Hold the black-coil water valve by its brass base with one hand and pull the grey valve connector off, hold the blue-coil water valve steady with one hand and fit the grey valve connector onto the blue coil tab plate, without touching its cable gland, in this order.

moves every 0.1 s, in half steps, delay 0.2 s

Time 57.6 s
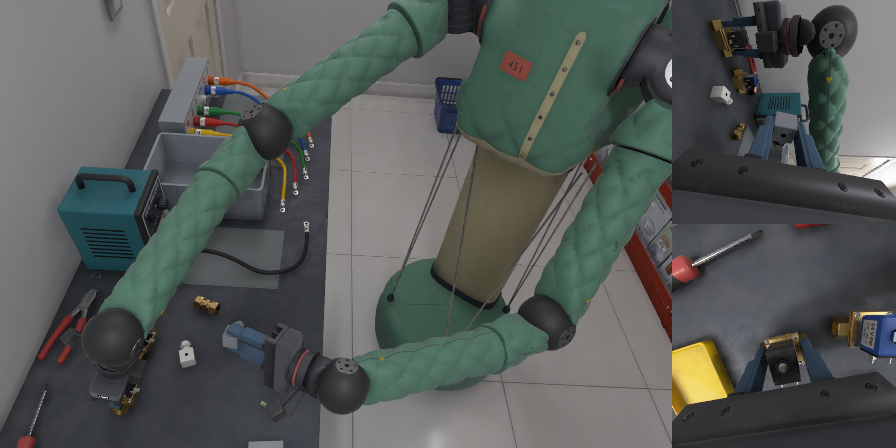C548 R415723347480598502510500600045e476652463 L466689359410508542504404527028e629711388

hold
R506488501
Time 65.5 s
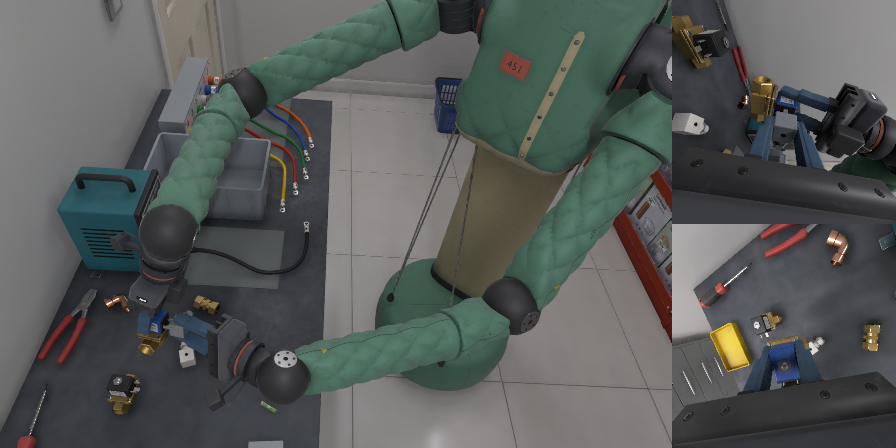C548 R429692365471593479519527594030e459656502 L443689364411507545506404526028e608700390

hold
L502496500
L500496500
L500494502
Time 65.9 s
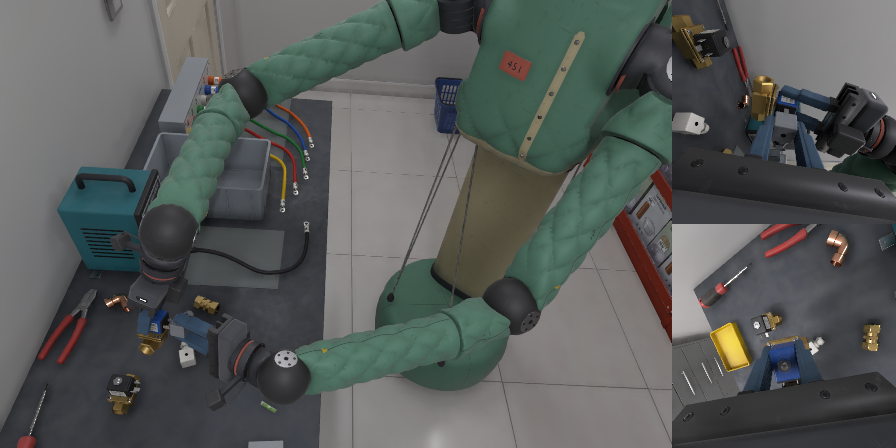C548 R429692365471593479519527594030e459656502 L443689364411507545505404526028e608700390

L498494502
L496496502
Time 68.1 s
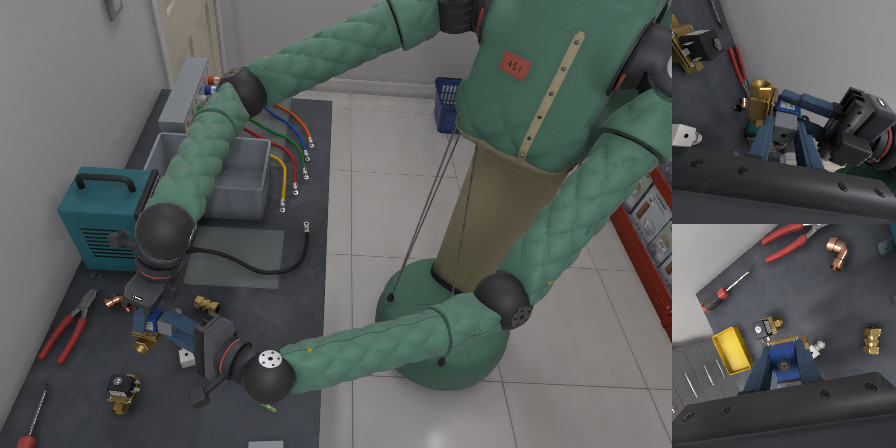C548 R427691366470593479520527594030e459656503 L437689365412507547507404526028e602696390

Re510512483 L487490505500494502500e466484518
L487490505500502504500
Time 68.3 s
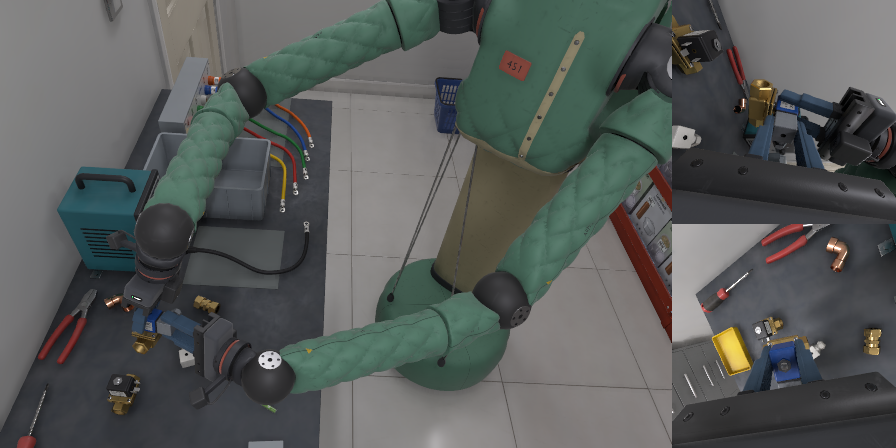C548 R427691366470593479520527594030e459656503 L437689365411506545507404526028e602697391

L487492505
L488492505502498498500
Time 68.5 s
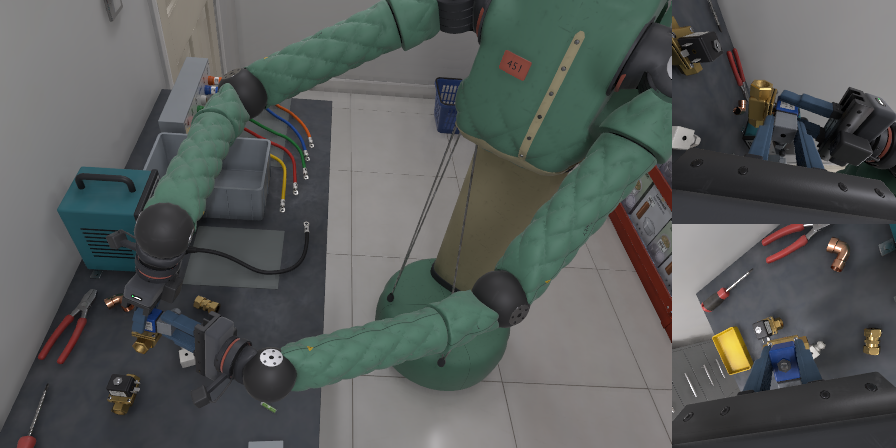C548 R427691366470593479519528594030e459656503 L437689365411505545508404526028e602698393

L498494504
L510494501500498498500
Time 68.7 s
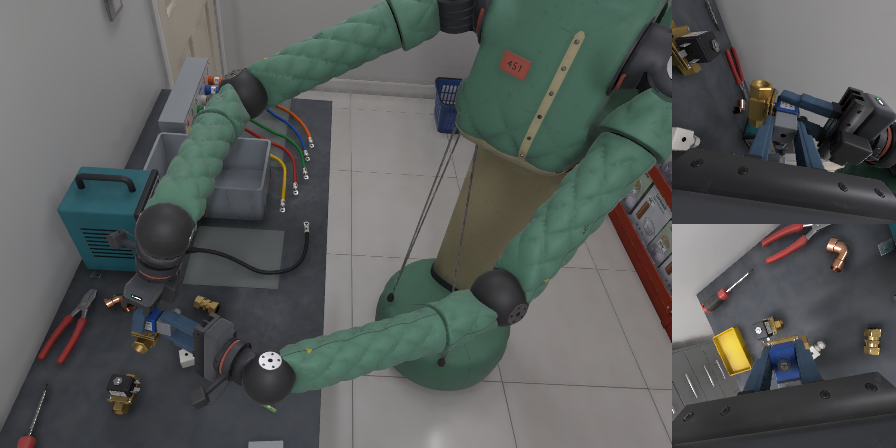C548 R427691366470593479520528594030e460656502 L437689365411505546508404526028e601697393

L518494498
L522494498
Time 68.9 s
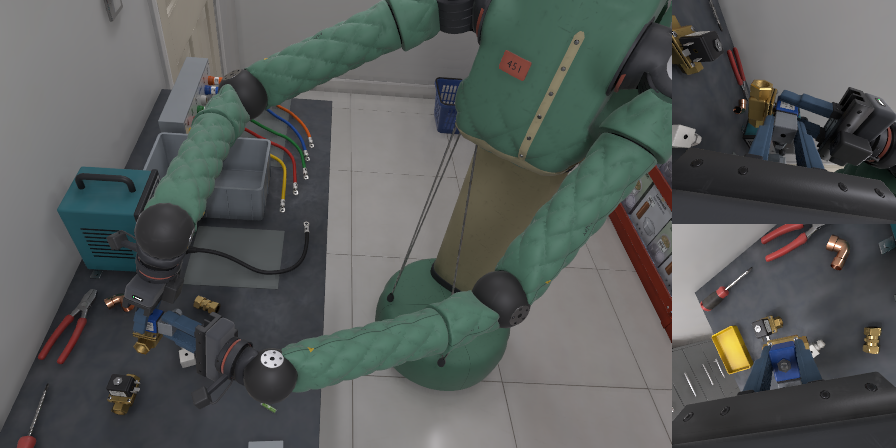C548 R428692366471593479519527594030e460656502 L438689365411506545507404526028e602698392

L516496498
hold
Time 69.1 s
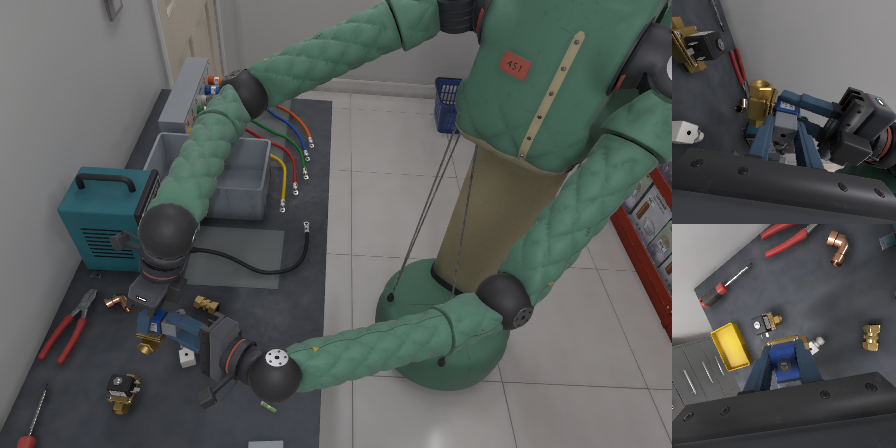C548 R430691365472593478519527594030e460657502 L439689364410506544506404526028e604699392

L502496500
L500496502
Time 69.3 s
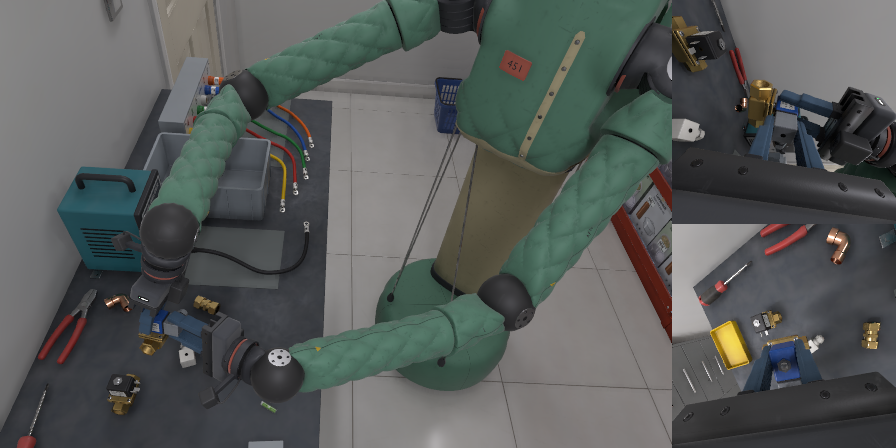C548 R430691365472594478518527594030e460657502 L440689364410506544506404526028e605699392

R500494502 L502496502
hold
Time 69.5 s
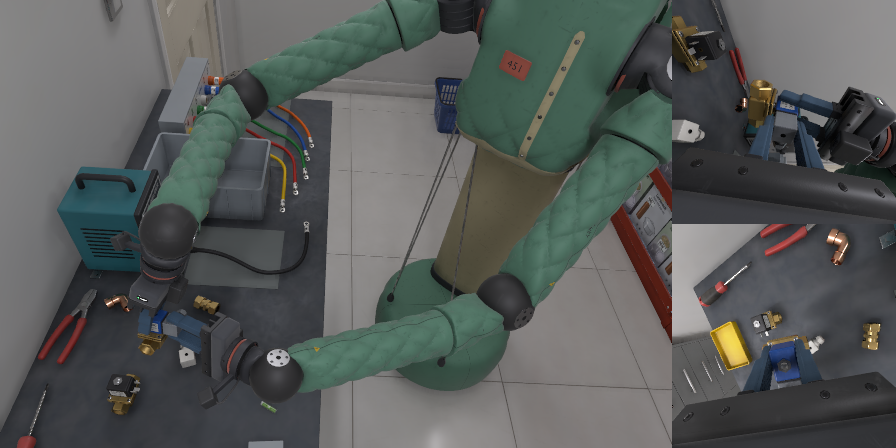C548 R430691365472594478519527594030e460657502 L439689364410506544507404526028e605699392

hold
L504494500500502500510
hold
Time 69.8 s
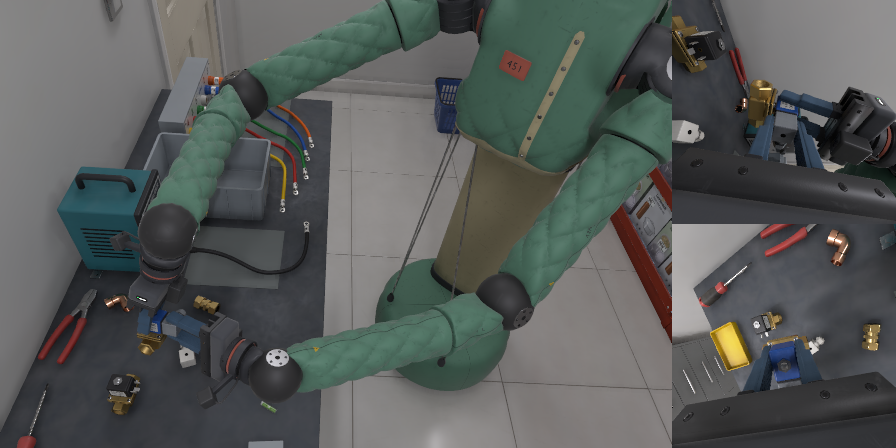C548 R429692365472594479519527594030e460657502 L439689364410506544507404526028e605699392

hold
hold
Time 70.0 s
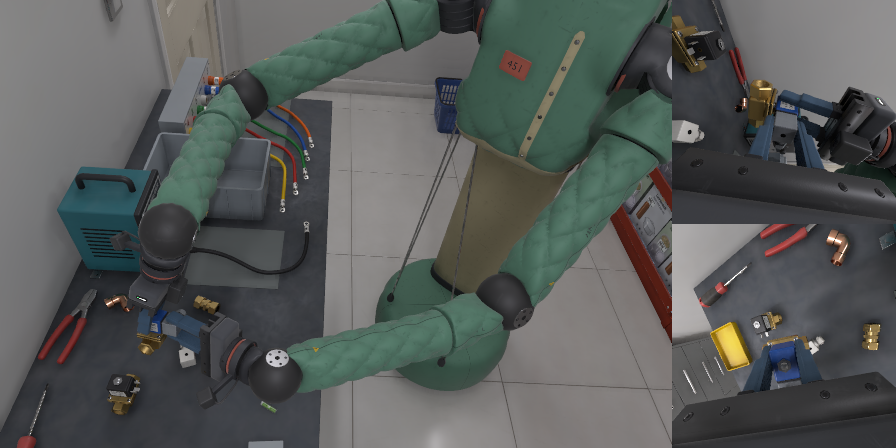C548 R429691365472594479519527594030e460657502 L439689364411506545507404526028e604699392

L518496498
L544496493
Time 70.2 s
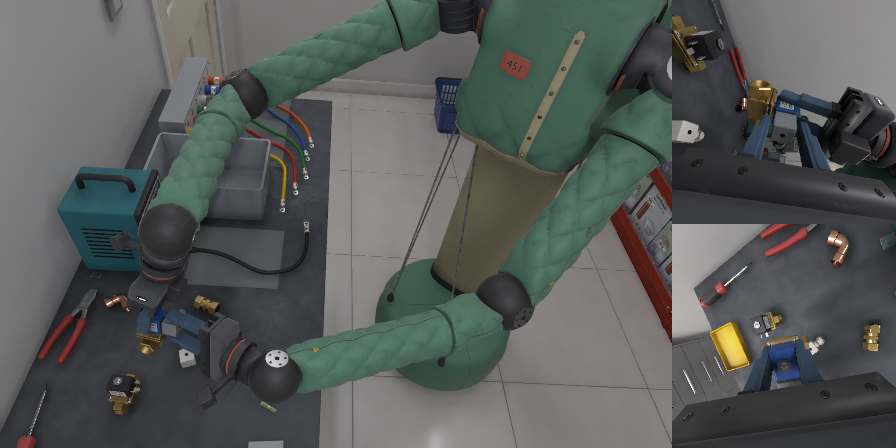C548 R429692365472593478518527594030e460657503 L439689364411506545507404526038e604699392

L565496487
R506492499 L581496483
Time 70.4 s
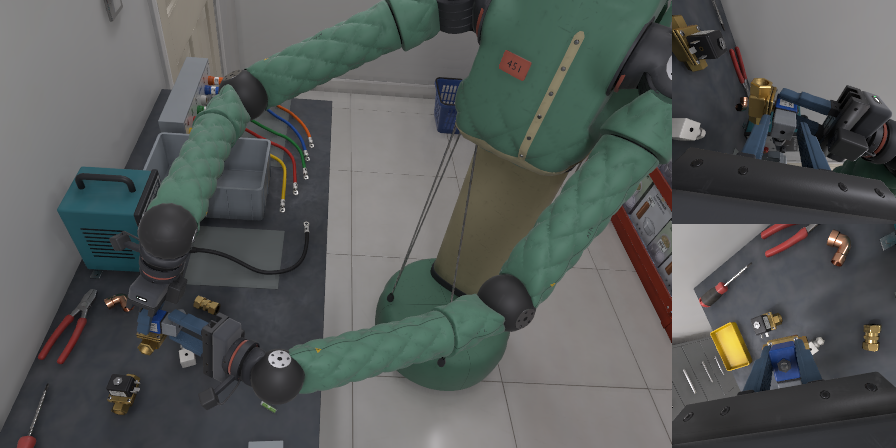C548 R429692365472593478518527594030e460657503 L441689364411506545506404526038e605699391

R495492513504502500500 L583496485
R478494537512506497500 L575496488e542522496
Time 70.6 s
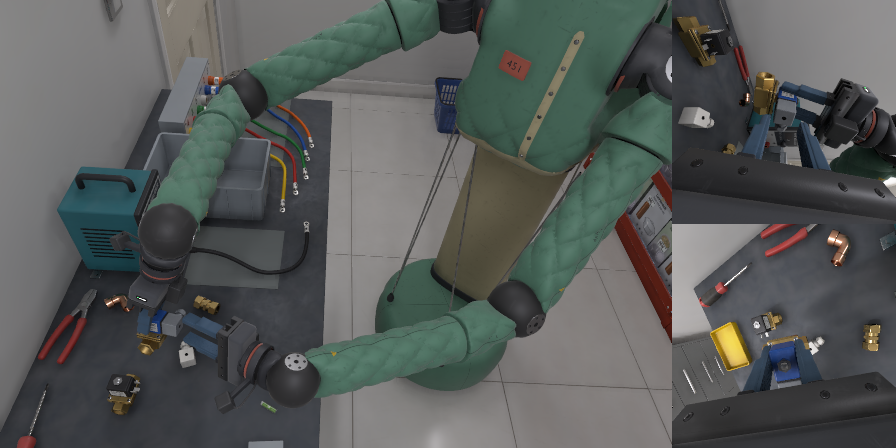C548 R429692365472593478518527594030e460657502 L447689363411506545506404526038e612702390

R460502559517510492500 L559494492
R448510574521514492500 L550496495
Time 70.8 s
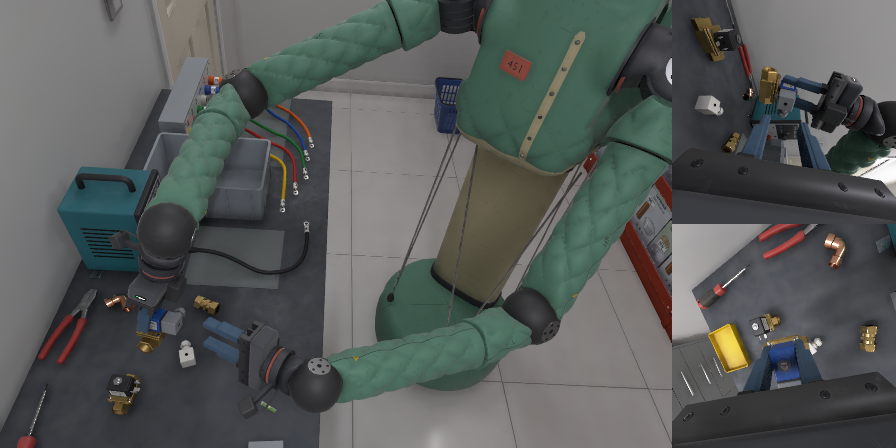C548 R428692367472594481520525595030e460656503 L458689361411506545506404526038e620706388

R451530570523514491500 L536496496
R467556552523514491500
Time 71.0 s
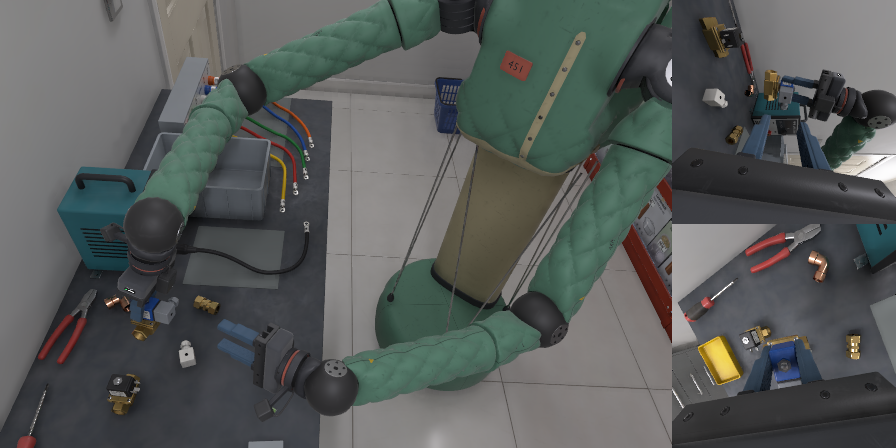C548 R423693374474596489524517595030e458655505 L464688360411506545506404526038e625709388

R485572532519512494500
R497570512510506497500e520530466
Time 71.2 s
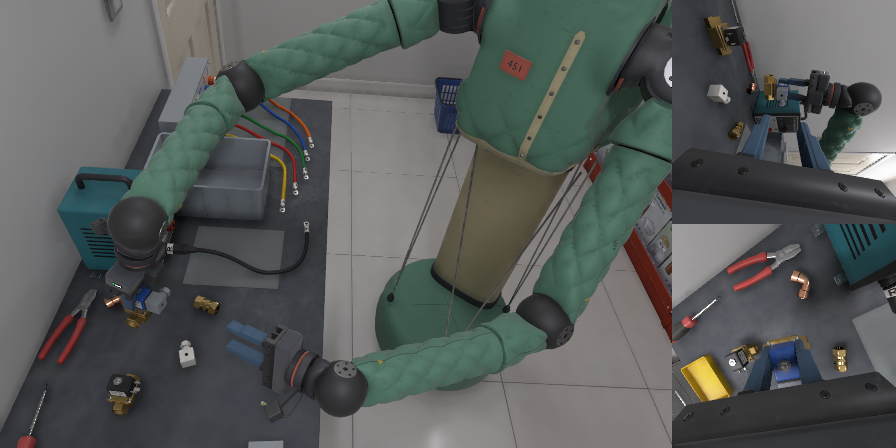C548 R417698382477597499530508595030e457654506 L467688359411506545506404526038e629710388

R502562502504502500500 L504496500
R506552501
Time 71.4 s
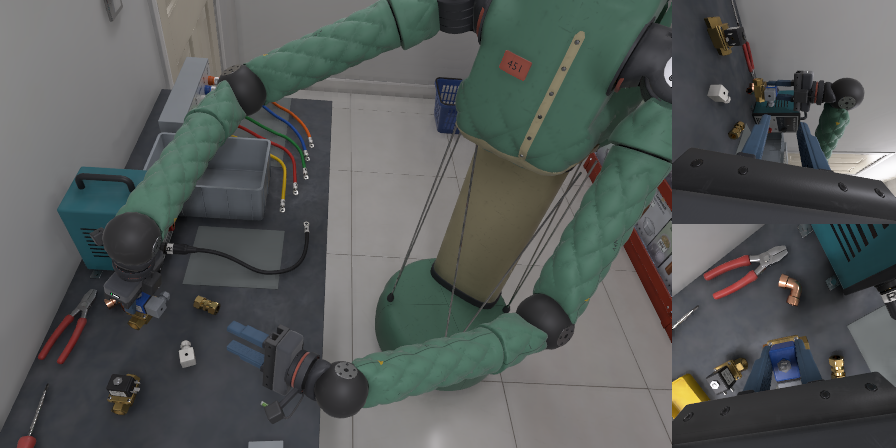C548 R416706384479598506534501594030e458655505 L466689359411506545507404526038e629710388

R504538502
R504524502
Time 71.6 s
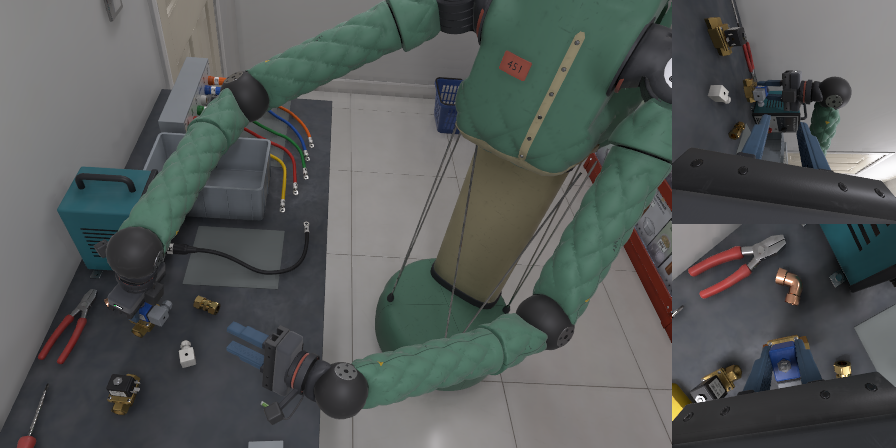C548 R416714384480598507534500594030e460659504 L467689359411506545507404526038e629710388

R504512502
hold
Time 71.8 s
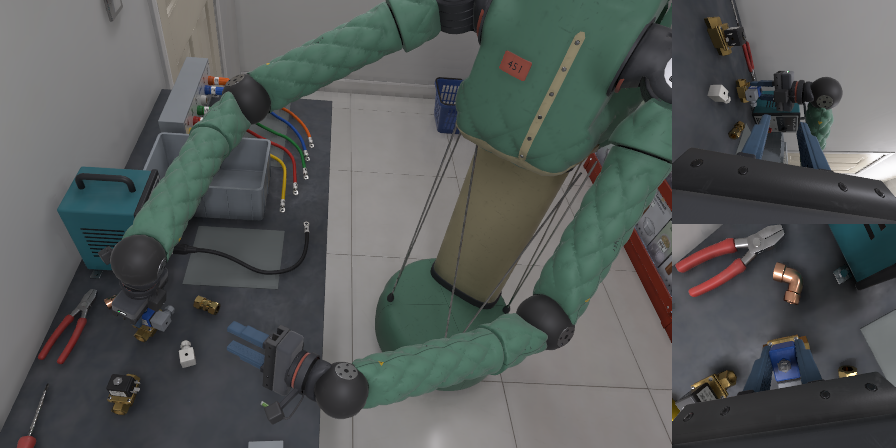C548 R416718384479598507534500594030e461660504 L467688359411506545507404526038e629710388

hold
R502500500500500500526
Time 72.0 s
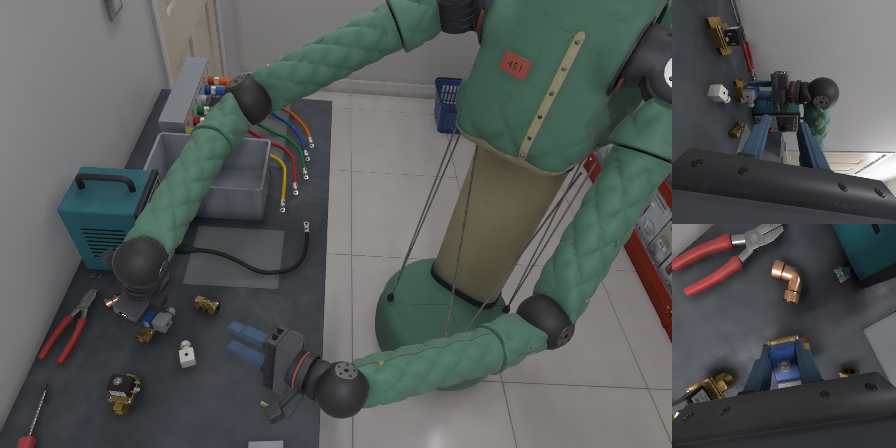C548 R416719384479598507534500594030e461661504 L467688359411506545507404526038e629710388

hold
hold
hold
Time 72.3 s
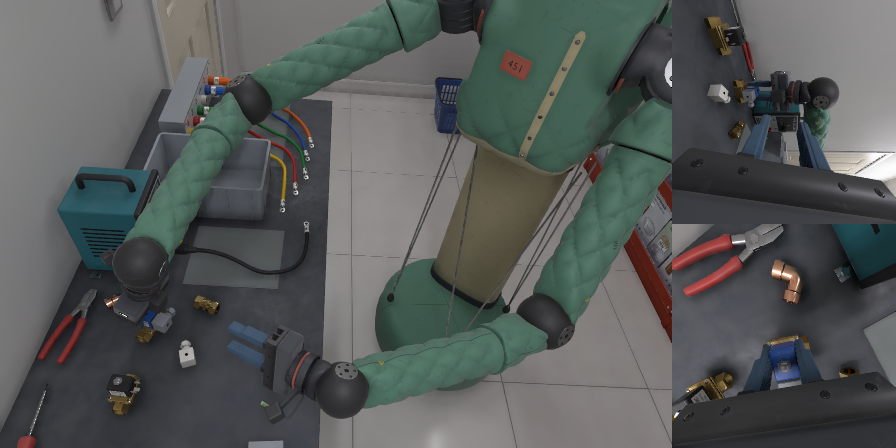C548 R416719384479598508534500594030e461661503 L467688359411506545507404526038e629710388

R504492500
R510470499
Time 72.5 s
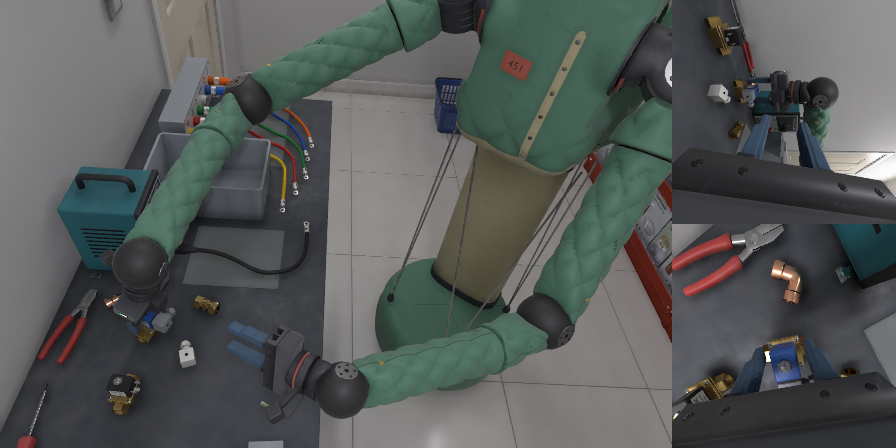C548 R416720384479598508534500594056e461661503 L467689359411506545507404526038e629710388

R514444499
R520420496
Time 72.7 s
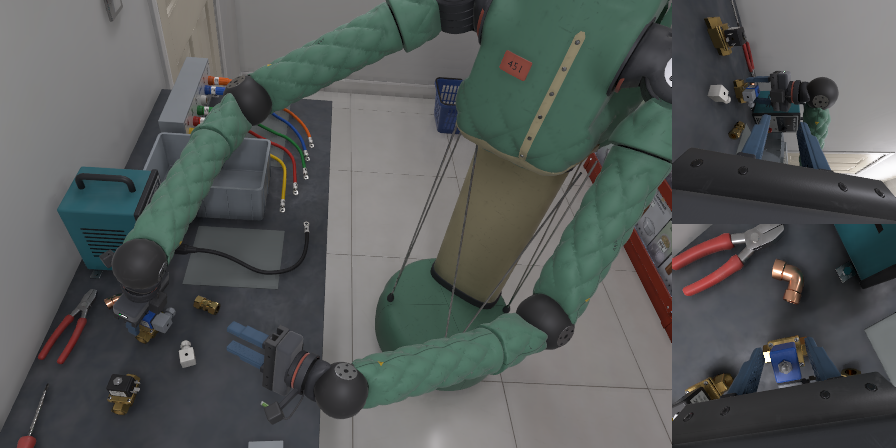C548 R416720384479598507534500594056e461661503 L466689359411506545507404526038e629710388

R526402497e494476483
R533398509e493478493
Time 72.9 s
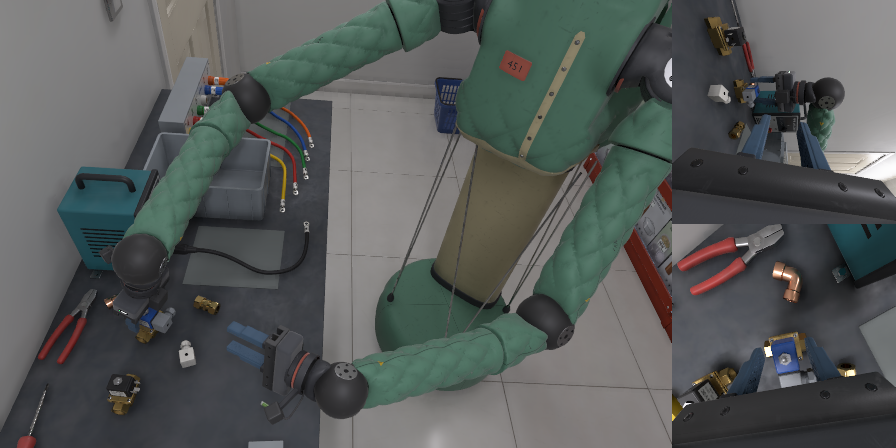C548 R417715384479598507534500594056e460659504 L467689359411506545507404526038e629710388

R537406522e490480505
R535416528
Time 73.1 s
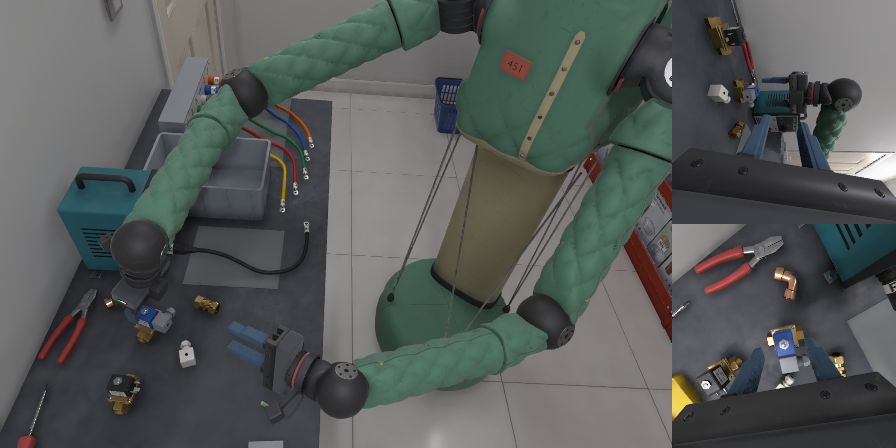C548 R420704383479598507534500594056e459656504 L467688359411506545507404526038e629710388

R533430529
R522458518
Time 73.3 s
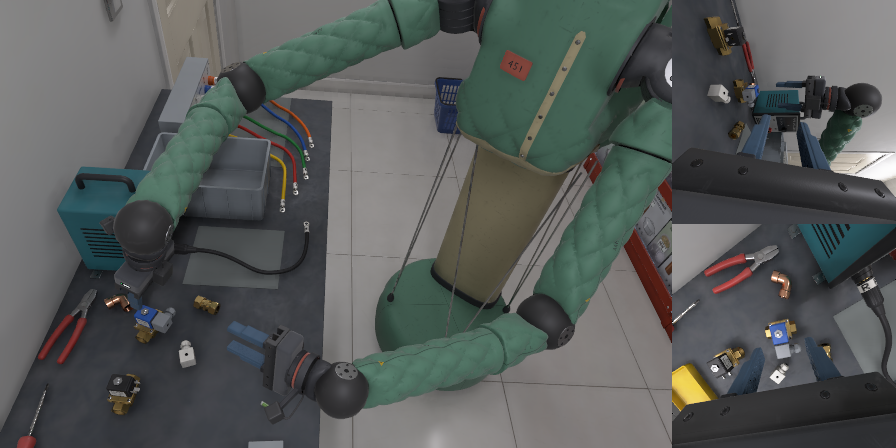C548 R423694386479598507534500594056e457654507 L467688359411506545507404526038e629710388

hold
R504498500
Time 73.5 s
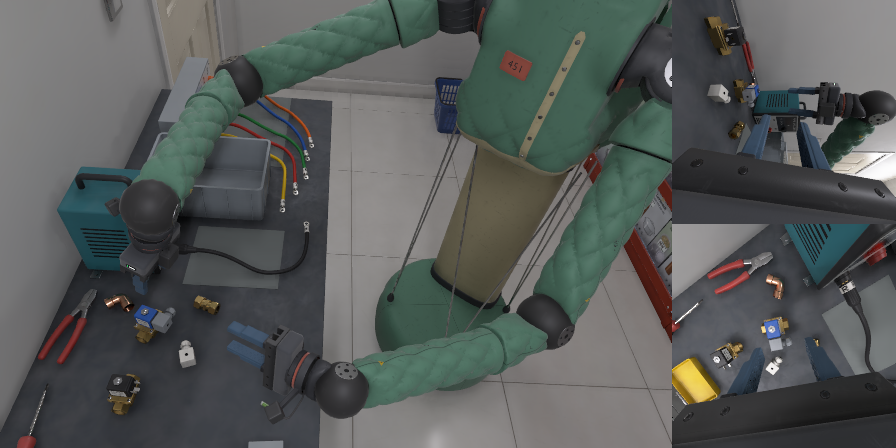C548 R427687389479598507534501594056e456652510 L467688359411506545507404526038e629710388

R504498500
hold
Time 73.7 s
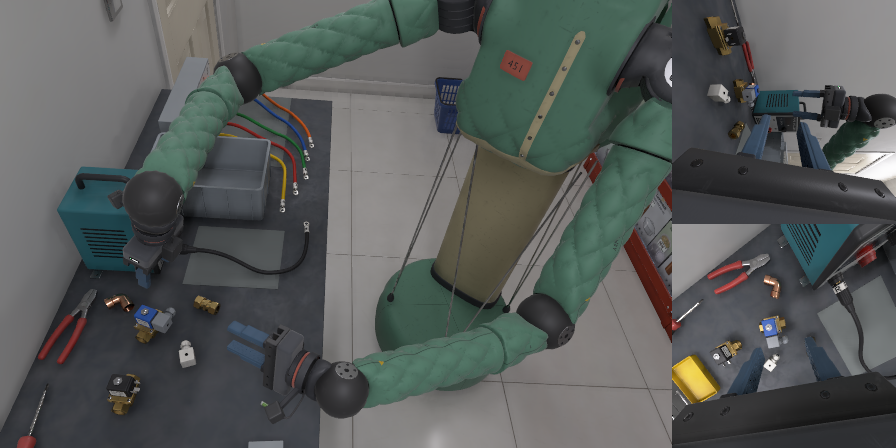C548 R427685390479598507534500594056e456651510 L467688359411506545507404526038e629710388

hold
hold
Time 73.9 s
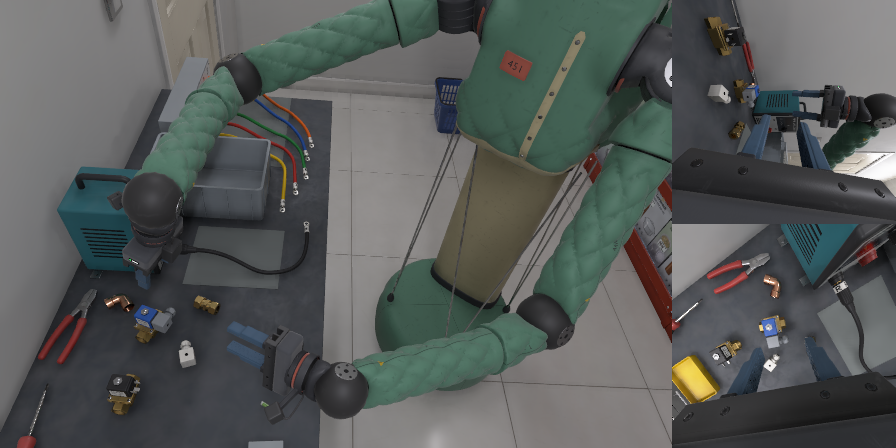C548 R427685389479598507534500594056e456651510 L467689359411506545507404526038e629710388

hold
hold
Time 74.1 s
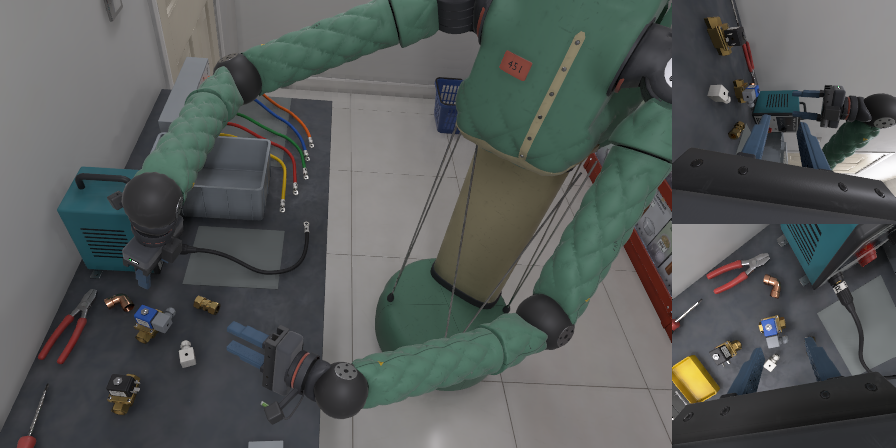C548 R427685389479598507534500594056e456651510 L467689359411506545507404526038e629710388

hold
hold
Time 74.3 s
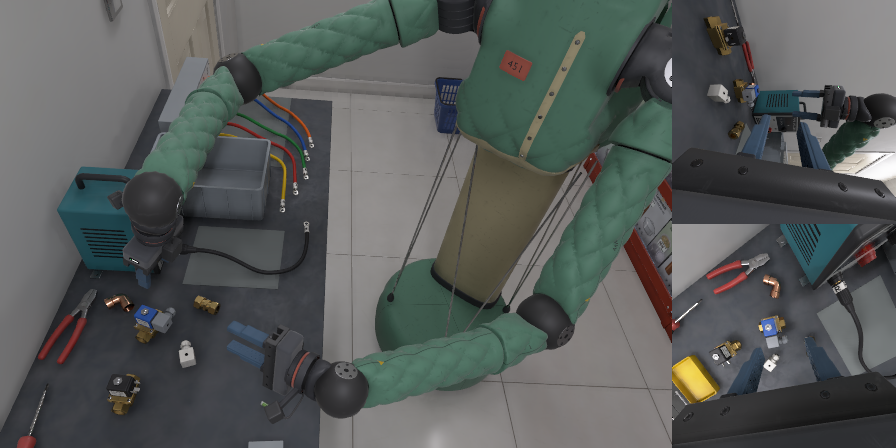C548 R427685390479598507534500594056e456651510 L467688359411506545507404526038e629710388

hold
hold
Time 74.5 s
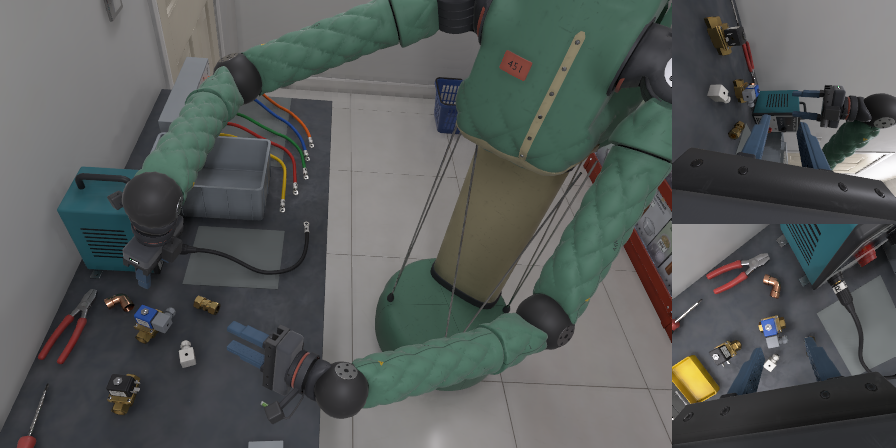C548 R427685390479598507534500594056e456651510 L467689359411506545507404526038e629710388

hold
hold
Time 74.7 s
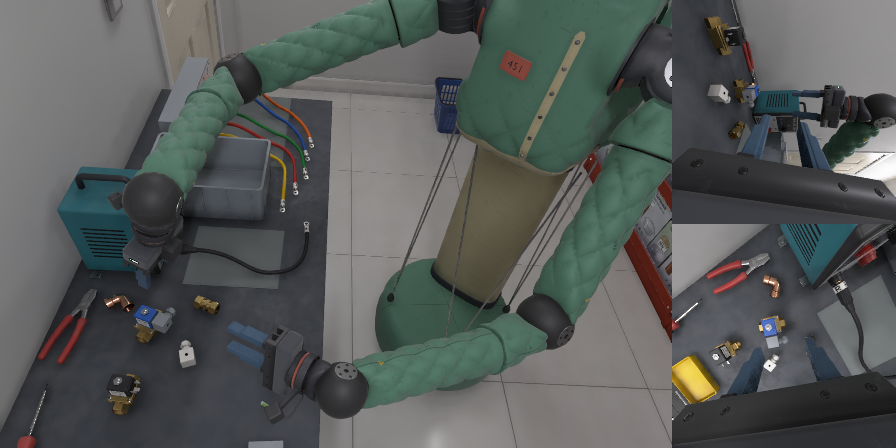C548 R427685389479598507534500594056e456651510 L467689359411506545507404526038e629710388

hold
hold
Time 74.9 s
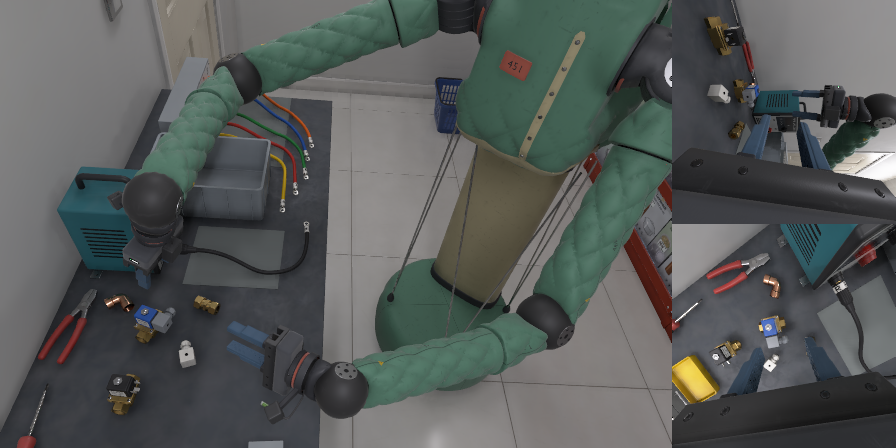C548 R427685390479598507534500594056e456651510 L467689359411506545507404526038e629710388

done
